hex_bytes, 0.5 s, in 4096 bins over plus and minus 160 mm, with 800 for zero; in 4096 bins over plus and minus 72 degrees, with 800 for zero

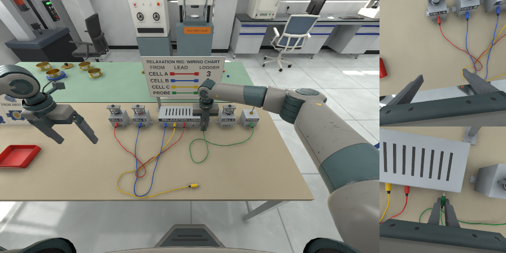R 80 621 528, 0 100 -1, 100 0 0, 13. L -447 461 330, 0 100 0, 100 0 0, 128. Base. Head 0 49. Camera 1487, 0 75 66, 100 0 0

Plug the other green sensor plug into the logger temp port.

8687EB7F7800800800FF1800800800800800800000800800800800800
